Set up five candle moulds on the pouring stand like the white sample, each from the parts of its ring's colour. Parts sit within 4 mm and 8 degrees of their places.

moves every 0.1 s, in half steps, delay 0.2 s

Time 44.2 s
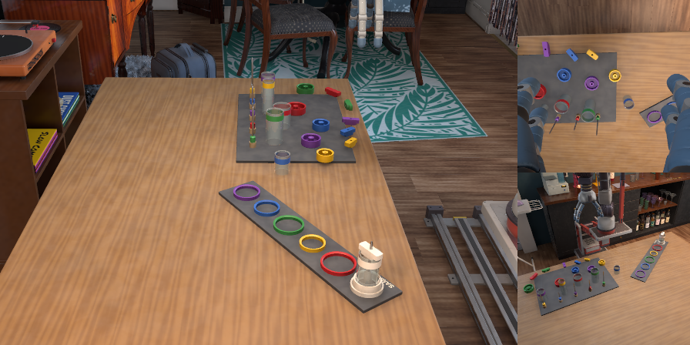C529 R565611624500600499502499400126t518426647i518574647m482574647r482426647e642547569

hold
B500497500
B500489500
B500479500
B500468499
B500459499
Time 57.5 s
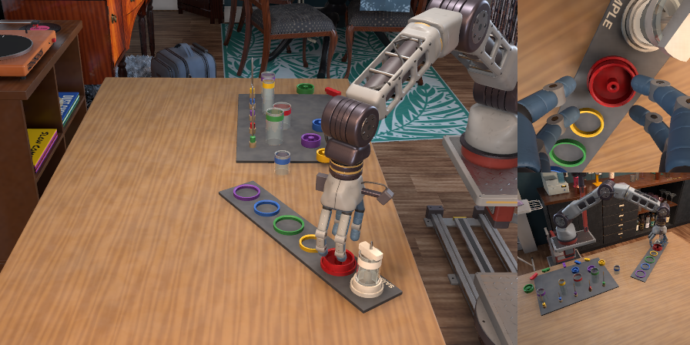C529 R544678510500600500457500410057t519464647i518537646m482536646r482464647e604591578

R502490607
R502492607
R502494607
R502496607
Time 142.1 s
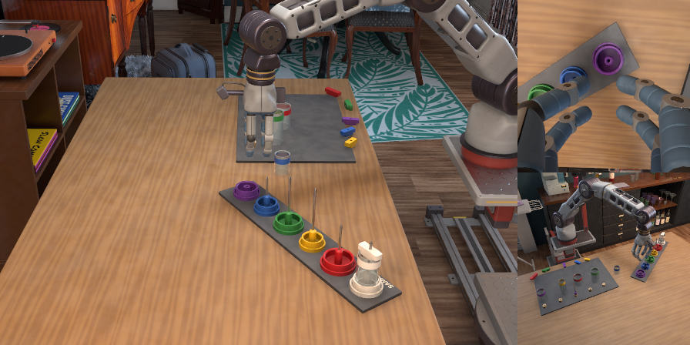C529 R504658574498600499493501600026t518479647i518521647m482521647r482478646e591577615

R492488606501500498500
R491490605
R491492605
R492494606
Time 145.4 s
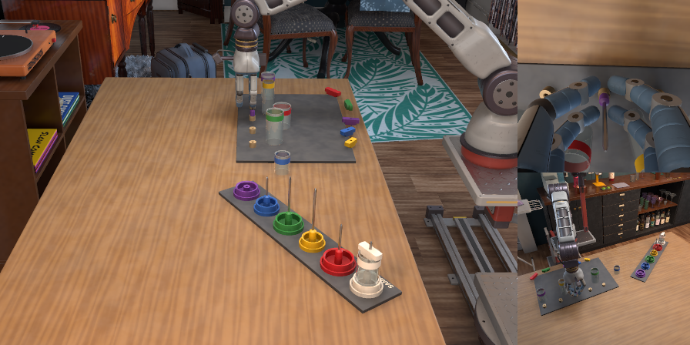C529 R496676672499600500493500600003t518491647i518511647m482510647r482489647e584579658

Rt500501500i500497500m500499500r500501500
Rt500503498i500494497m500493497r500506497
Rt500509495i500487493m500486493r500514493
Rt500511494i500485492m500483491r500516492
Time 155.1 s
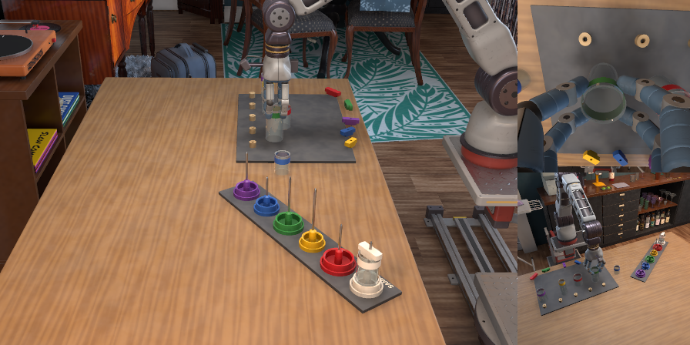C529 R515666637500600501493499600027t519478646i518521646m482521646r482478646e601563641

R508454407
R507460401
R507464398
R507466398
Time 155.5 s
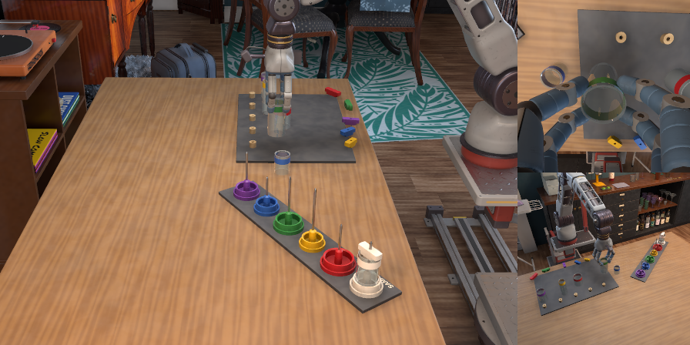C529 R516656621500600501493499600027t519478646i518521646m482521646r482478646e605561635

R506466400
R506466400
R507468398499500502500
R507470398
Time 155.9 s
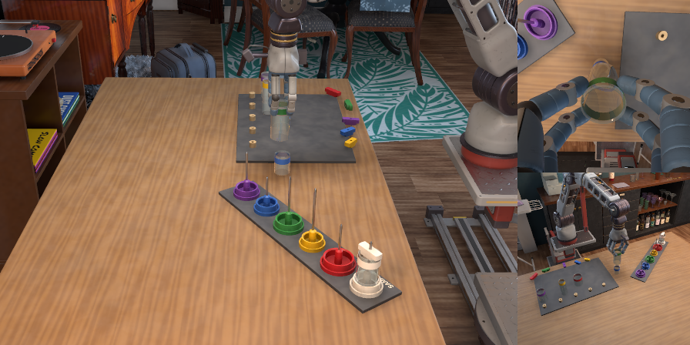C529 R518648599500600501493499600027t519478646i518521646m482521646r482478646e605562626

R505472397
R505474397
R507472398
R507476398t500506499i500492498m500492498r500508498
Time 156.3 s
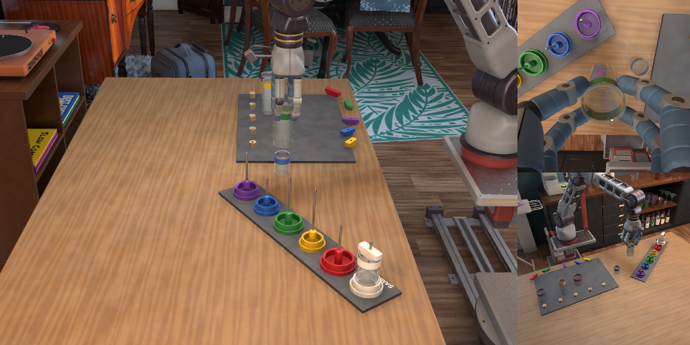C529 R519641576499600501493499600027t519478646i518521646m482521646r482478646e604565617

R506482395t500507498i500491497m500491497r500510497
R506488395t500508498i500489497m500489497r500511497
R506498403m500489496
R505524430r500511496
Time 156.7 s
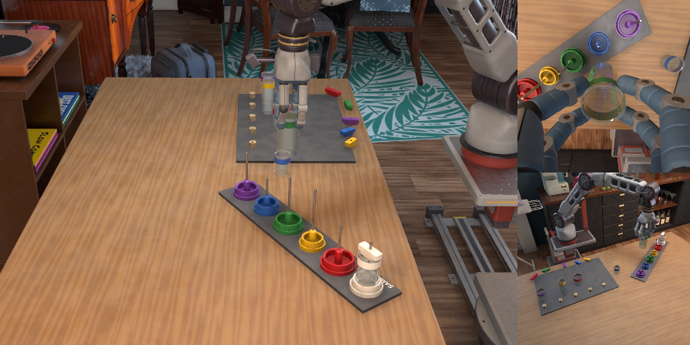C529 R521636551499600501493499600027t519478646i518521646m482521646r482478646e599575601

R502552458
R499576482m500490497r500510497
R499594494t499506498i500491497m500492498r500508498
R500588500t499505498i500493498m500493498r500507498
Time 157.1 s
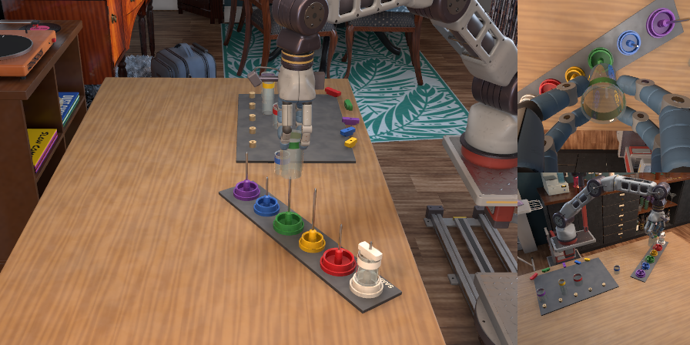C529 R522643537499600501493499600027t519478646i518521646m482521646r482479646e597582595

R500572500i500492497r500508497
R500550500t500507498i500490497m500490497r500510497
R500530500t500505499i500493498m500493498r500507498
R500512500
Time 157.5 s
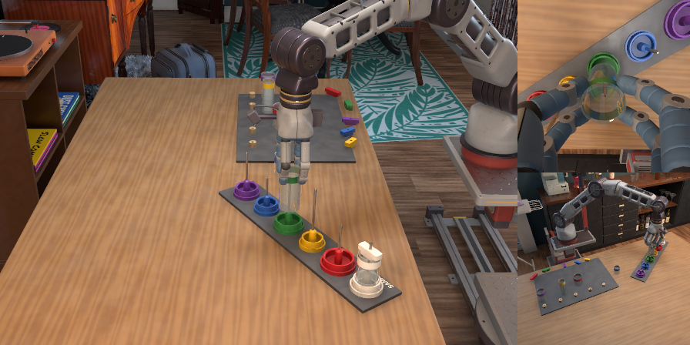C529 R521661537499600501493499600027t518478646i518521646m482521646r482478646e596583594

hold
hold
hold
R500504503
R500508503500500503500
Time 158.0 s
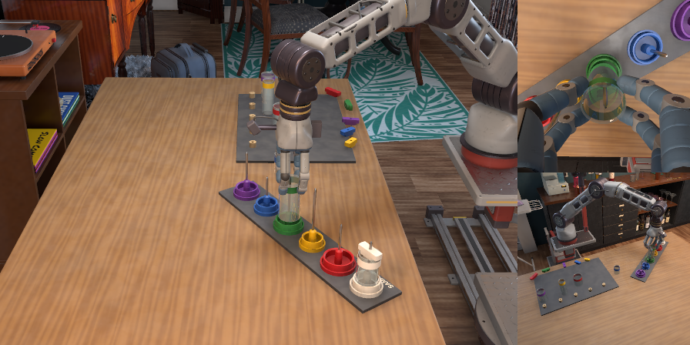C529 R521663537499600501493499600027t518478646i518521646m482521646r482478646e596584594

R500510500
R500510500
R500512500
R500510500
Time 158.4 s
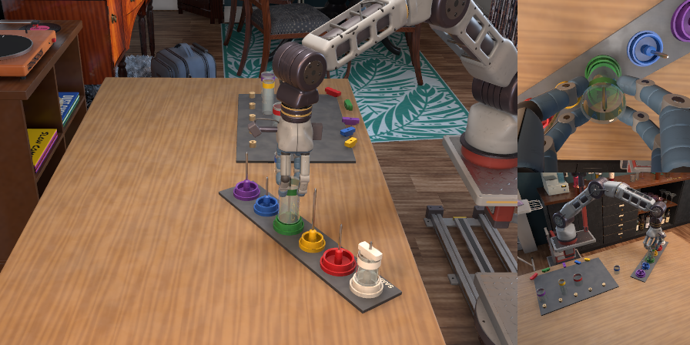C529 R521666537498600501493499600027t518478646i518521646m482521646r482478646e596583594

R500510500
R500510500
R500510500
R500510500
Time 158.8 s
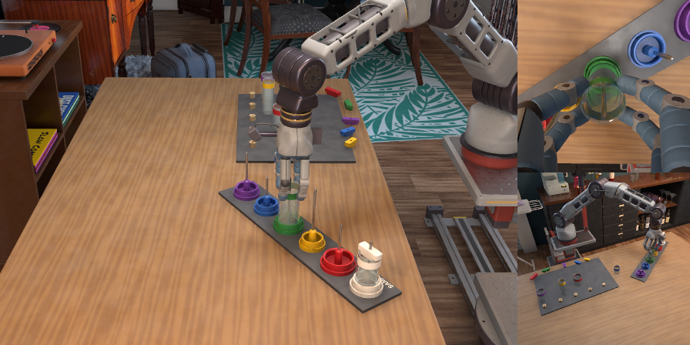C529 R521668538498600501493499600027t518478646i518521646m482521646r482478646e596584594

hold
Rt500506498i500492498m500492498r500508498
Rt500507497i500491497m500491497r500509497
Rt500508497i500489497m500490497r500510497
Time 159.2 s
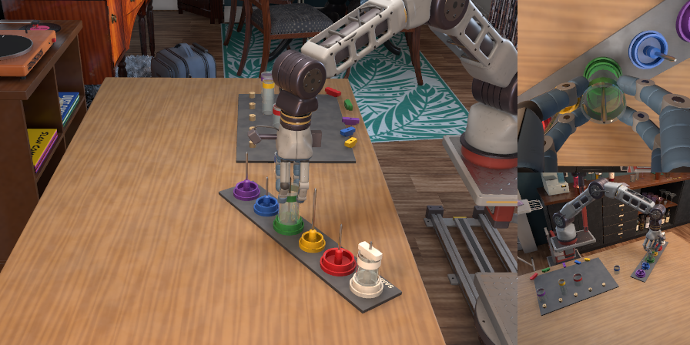C529 R521669538498600501493499600027t518478646i518521646m482521646r482478646e596584594

Rt500506498i500491498m500492498r500508498
Rt500502500i500497500m500497500r500503500
R500500500t500499500i500501500m500501500r500499500
Rt500499500
R500500500t500499500i500501500m500501500r500499500
R500498500t500499500i500501500m500501500r500499500
R500494500t500497500i500503500m500503500r500497500
R500480500t500492500i500508500m500508500r500492500
R502462501t500490500i500511499m500511500r500489500
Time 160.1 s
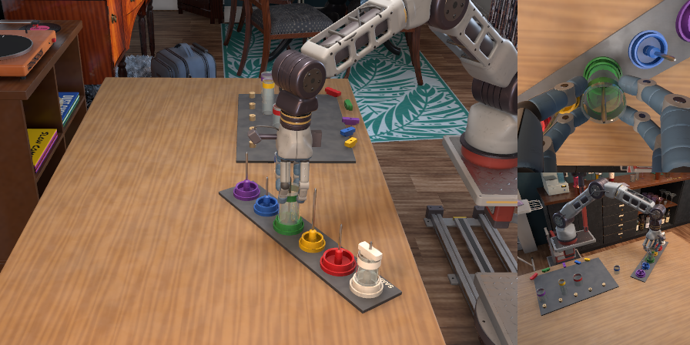C529 R521669538498600501493499600031t519476646i518523647m482523646r482477646e596584594

R504438514493494502500t500489500i500512500m500512500r500488500
R511422532488490503500t500489500i500512500m500512500r500488500
R517428562487488500500t500491500i500510500m500510500r500490500
R522452584488488496500i500506500
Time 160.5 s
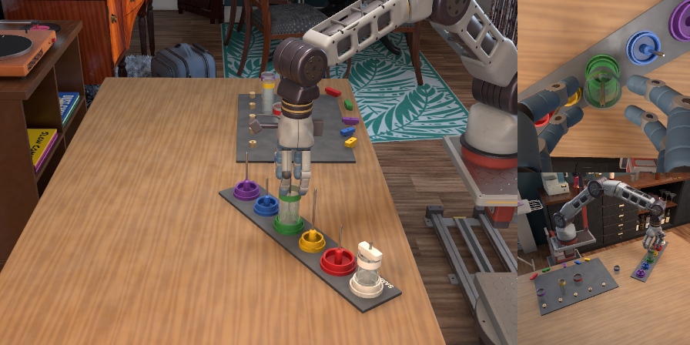C529 R522661538498600499491501600051t519466646i518533646m482533646r482467646e598580596

R526470600488490496500
R529484605488490496500
R531494606487488494500
R529500605485488496500
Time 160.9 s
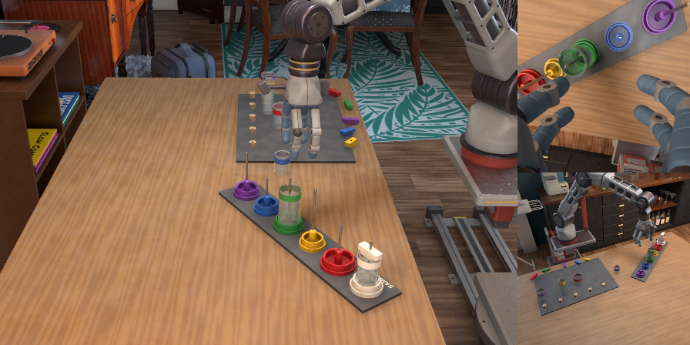C529 R526649555499599489483511598069t519457646i518542646m482542646r482457646e606566610

R529504605484490500500
R531508606483492502500
R531510606483494505500
R529512605484496508500
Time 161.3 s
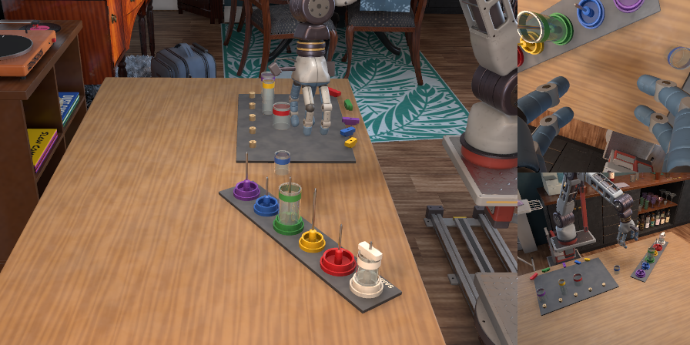C529 R533648577502597478475522594069t519457646i518542646m482542646r482457646e615556626

R530514603486496512500
R530516603486498514500
R532516605489500517500
R532518605492502519500
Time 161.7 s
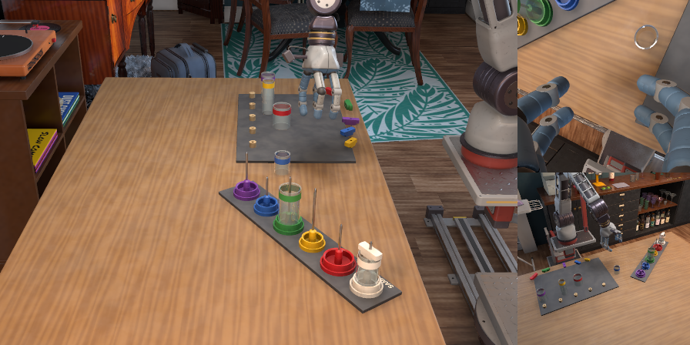C529 R540651600497594465470532590069t519457646i518542646m482542646r482457646e626550638

R532520602494504521500
R530520600497506520500
R530522600501508521500
R531522599505508522500
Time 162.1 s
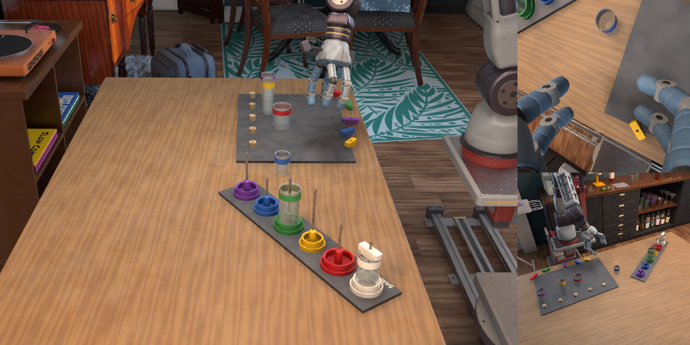C529 R546654622483589458467535588069t519457646i518542646m482542646r482457646e636547645

R531522599509510520500
R531522599511512519500
R531524599513512516500
R530524600514512514500
